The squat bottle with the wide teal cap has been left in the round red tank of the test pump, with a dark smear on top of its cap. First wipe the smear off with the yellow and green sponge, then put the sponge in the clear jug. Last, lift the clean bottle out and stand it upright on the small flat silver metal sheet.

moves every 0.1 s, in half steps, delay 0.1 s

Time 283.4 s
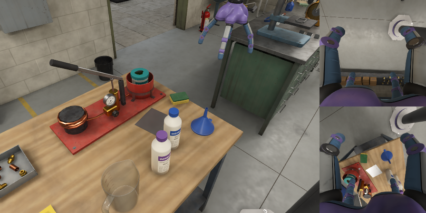C542 R573603467500600500461500408196t500390679i609500679m500609679r391500679 L583614241500600501495499600195t500610679i610500679m500390679r390500679

hold
Ri503500499r497500499
Ri513500494r487500494
Ri523500489r477500489
Ri530500482r470500482
Ri521500487r479500487
Ri514500489r486500489
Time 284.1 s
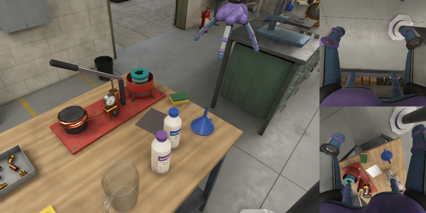C542 R573603467500600500461500408196t500390679i637500665m500609679r363500665 L583614241500600501495499600195t500610679i610500679m500390679r390500679

Ri506500495r494500495
hold
Rt500501500i503500497m500498500
Rt500504501i501500498m500493502
Rt500523507i488500510m500485504
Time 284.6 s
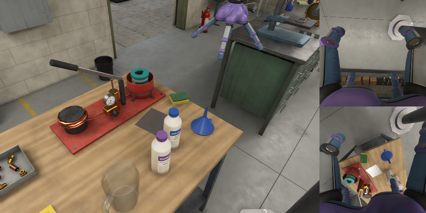C542 R573603467500600500461500408196t500391679i646500657m500608679r354500658 L583614241500600501495499600195t500610679i610500679m500390679r390500679

Rt500523507i488500510m500485504
Rt500521505i487500509m500485503
Rt500512502i487500509m500485503
Rt500508500i487500508m500485502
Rt500506499i486500508m500485501
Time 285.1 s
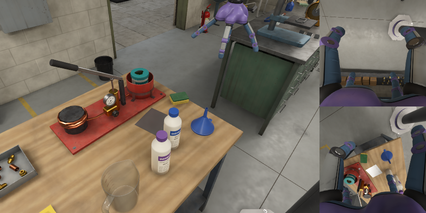C542 R573603467500600500461500408146t500420687i629500670m500585685r354500658 L583614241500600501495499600195t500610679i610500679m500390679r390500679

Rt500506499i486500507m500486501
Rt500507499i486500506m500489500
Rt500509498i486500506m500492499
Rt500510498i485500505m500494499
Rt500510497i485500505m500495498
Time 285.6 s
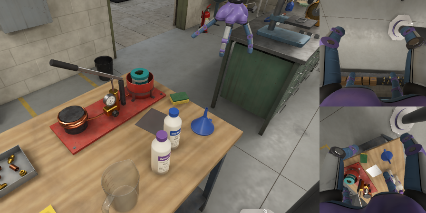C542 R573603467500600500461500408115t500433684i607500681m500567685r354500658 L583614241500600501495499600195t500610679i610500679m500390679r390500679

Rt500510497i485500504m500495499
R487504499506496507500t500509496i485500503m500495498
R467512496513488516500t500507497i485500503m500495498
R443524491504484519500i485500502m500496498
R418536490480484514500i485500501m500496498
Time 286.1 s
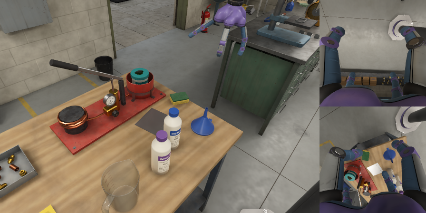C542 R568604467493600505466502406092t500447679i584500687m500559682r354500658 L583614241500600500495499600195t500610679i610500679m500390679r390500679

R407542492458484514500i485500501m500496498
R406542494447486516500i485500500m500496498
R412538494444486524500i485500499
R413538493447486533500i485500499m500498499
R416538489451488544500i485500498
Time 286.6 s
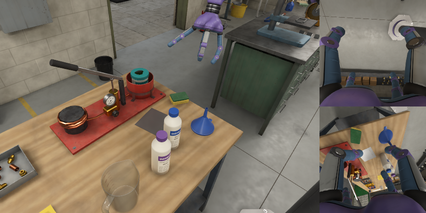C542 R544615463480591464483461410086t500448679i560500687m500553679r354500658 L583614241500600501495499600195t500610679i610500679m500390679r390500679

R424538490460492549500i485500498
R431538491467496552500i485500497
R437538491474502552500i486500496
R449536498481508549500i486500496
R460532500488512543500i486500495
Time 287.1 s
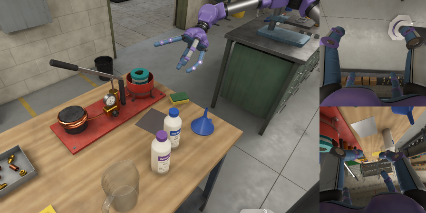C542 R523625460446557438514434426085t500448679i535500682m500552679r354500658 L583614241500600501495499600195t500610679i610500679m500390679r390500679

R462530498489514541500i486500495
R468532501493516536500i487500494
R476534506498518527500i487500494
R479530505500518523500i487500493
R480528503500518523500i488500493
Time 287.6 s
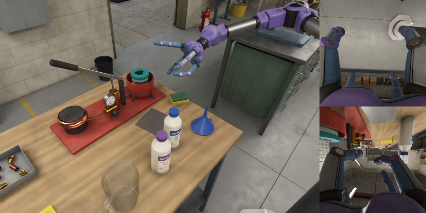C542 R515632460425536445524436426085t500448679i514500673m500552679r354500658 L583614242500600501495499600195t500610679i610500679m500390679r390500679

R485526501498518521500i488500492
R491522501501516515500i488500492
R496522500503514510500i489500491
R497524501503514508500i489500491
R499522502503514508500i490500491
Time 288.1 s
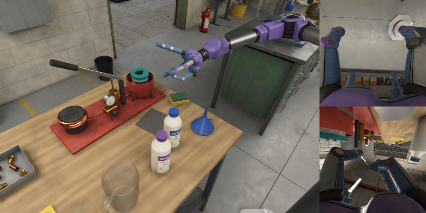C542 R512638461414526456521440423085t500448679i496500660m500552679r354500658 L583614241500600501495499600195t500610679i610500679m500390679r390500679

R501522503506514507500i490500490
R500522500504514506500i491500490
R499526497506520507500i491500490
R499530497511528511500i492500489
R499530497516532508500i492500489
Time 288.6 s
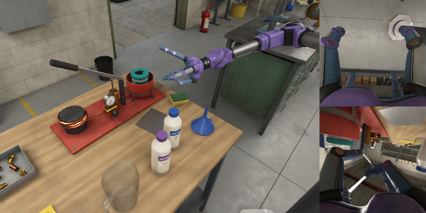C542 R512645462406521474512447416085t500448679i482500645m500552679r354500658 L583614241500600501495499600195t500610679i610500679m500390679r390500679

R499526497520532499500i493500489
R501524496526526488500i493500489
R507520498528514477500i495500490
R513518505527502468500i497500493
R520520510527492463500i499500495
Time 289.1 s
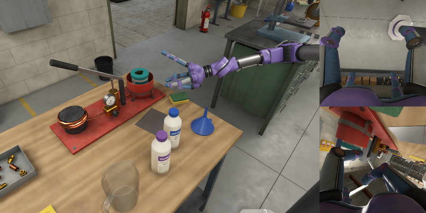C542 R512651462406534496491466407085t500448679i473500630m500552679r354500658 L583614241500600500495499600195t500610679i610500679m500390679r390500679

R525522514526486461500i500500495
R531522520526482459500i500500496
R537524527525480456500i500500496
R544522532524476454500i500500496
R549522536520472452500i501500496
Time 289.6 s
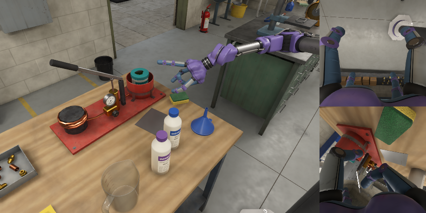C542 R521659467426567496498492400085t500448679i473500623m500552679r354500658 L583614241500600501495499600195t500610679i610500679m500390679r390500679

R553522535517466455500i501500496
R553524531513466460500i501500496
R543530523508470469500i501500495
R529534513502478479500i501500495
R517524506500490489500
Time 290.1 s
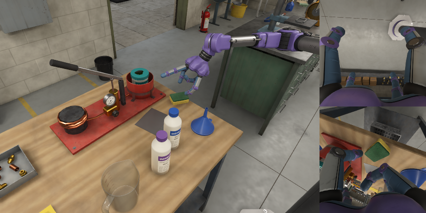C542 R535666474455589488526501404085t500448679i474500615m500552679r354500658 L583614241500600501495499600195t500610679i610500679m500390679r390500679

hold
hold
hold
R500518500
R500538500
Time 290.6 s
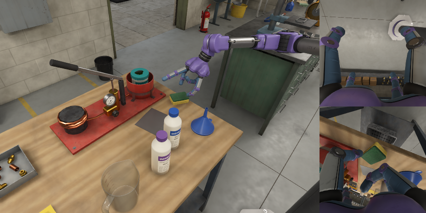C542 R536669475458590487529500404085t500448679i474500613m500552679r354500658 L583614241500600501495499600195t500610679i610500679m500390679r390500679

R500550500
R500550500
R501542498
R500530500
R502516501
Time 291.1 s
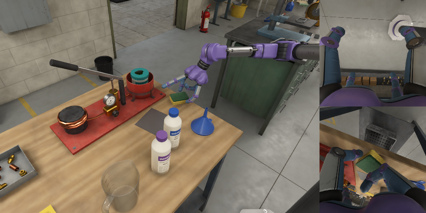C542 R536681475458590487529500404085t500448679i474500613m500552679r354500658 L583614241500600501495499600195t500610679i610500679m500390679r390500679

hold
hold
hold
Rt500513500m500493501
Rt500508503m500494502
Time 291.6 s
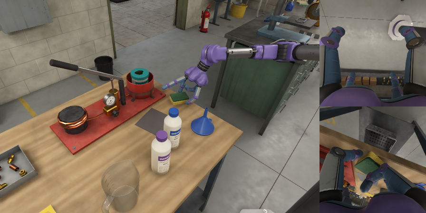C542 R536682475458590487528500404084t500449679i474500613m500552679r354500658 L583614241500600501495499600195t500610679i610500679m500390679r390500679

Rt500508503m500494502
Rt500511501m500494502
Rt500514498m500494501
Rt500515497m500493501
Rm500491499
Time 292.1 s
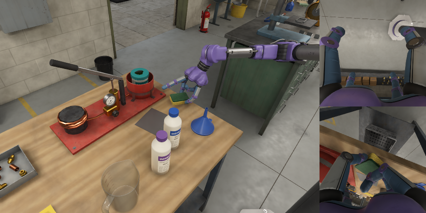C542 R536682475458590487528500404056t500469681i474500613m500544683r354500658 L583614241500600501495499600195t500610679i610500679m500390679r390500679

Rm500490498
Rm500489498
Rm500489498
Rm500489498
Rm500488497
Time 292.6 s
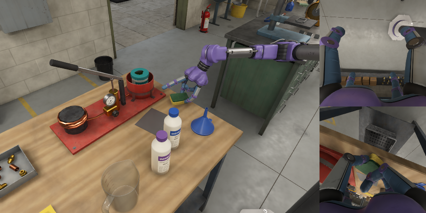C542 R536682475458590487528500404046t500472680i474500613m500537683r354500658 L583614241500600501495499600195t500610679i610500679m500390679r390500679

Rm500488497
Rm500489497
hold
hold
R498480499
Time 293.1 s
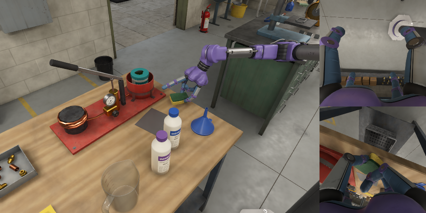C542 R536682475458590487528500404041t500472681i474500613m500533682r354500658 L583614241500600501495499600195t500610679i610500679m500390679r390500679

R497460501
R493440502500502500500
R484428502500506500500
R466428506498510499500
R451432511498514499500
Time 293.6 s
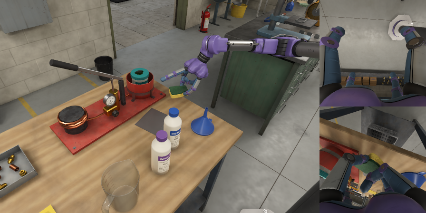C542 R533666476457590489524499403041t500472681i474500613m500532682r354500658 L583614241500600501495499600195t500610679i610500679m500390679r390500679

R439438513498518499500
R433440517498522499500
R430438520498524499500m500493497
R430436527501528498500
R431436529501534496500
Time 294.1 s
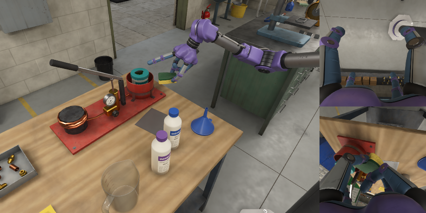C542 R517651481457590494507496400041t500472681i474500613m500532682r354500658 L583614242500600500495500600195t500610679i610500679m500390679r390500679

R429438529500540494500
R423448518500548494500
R416462500502556494500
R419480482505558493500
R428496470507554494500t500505498
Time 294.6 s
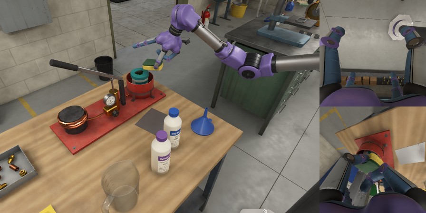C542 R495637485465593512460496408041t500472681i474500613m500532682r354500658 L583614241500600500495500600195t500610679i610500679m500390679r390500679

R441506469506544496500
R455508472505534498500
R471508480504522500500
R487506489504510501500
hold
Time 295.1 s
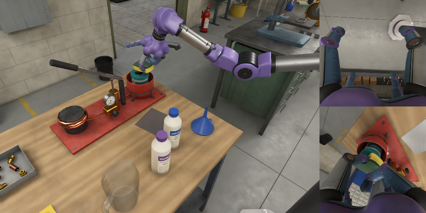C542 R485638480472593523438500422041t500472681i474500613m500532682r354500658 L583614241500600500495500600195t500610679i610500679m500390679r390500679

R500502500
Rt500505497
R491510501
R480524503
R478532500
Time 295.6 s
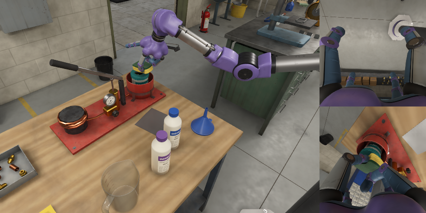C542 R484640480472593523437500422040t500472680i474500613m500532682r354500658 L583614241500600501495499600195t500610679i610500679m500390679r390500679

R487530499
R500520496
R510510491t500505498
R518502486
R523502483
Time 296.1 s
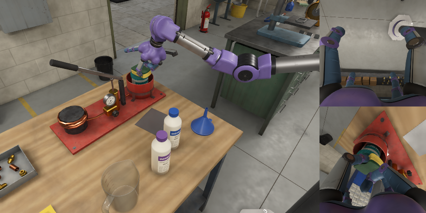C542 R483645479471593523437500422040t500473680i474500613m500532682r354500658 L583614241500600501495499600195t500610679i610500679m500390679r390500679

R524500481
R524500481
R524500481
R524502481
R522500481
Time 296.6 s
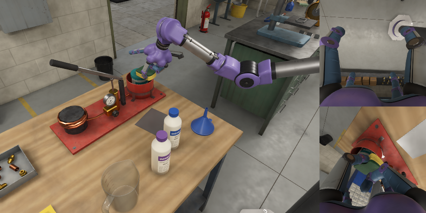C542 R490645474471593524437500422040t500473680i474500613m500532682r354500658 L583614241500600501495499600195t500610679i610500679m500390679r390500679

R524500481
R522494483
R516488485
R503482499
R484482520
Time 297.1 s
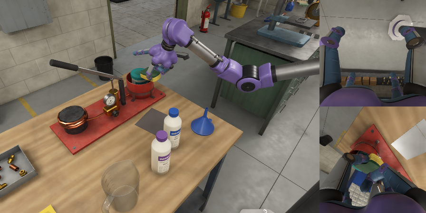C542 R495643469471593524437500422040t500473680i474500613m500532682r354500658 L583614241500600501495499600195t500610679i610500679m500390679r390500679

R466488538
R453494551
R455502551
R464510544
R477516527
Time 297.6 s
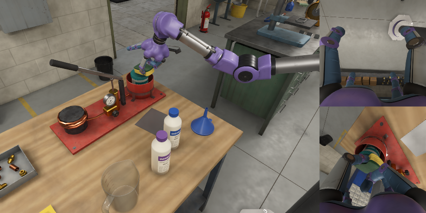C542 R485642480472593523437500422040t500473680i474500613m500532682r354500658 L583614241500600501495499600195t500610679i610500679m500390679r390500679

R490518509
R506516496
R516508487
R522502483
R525500480
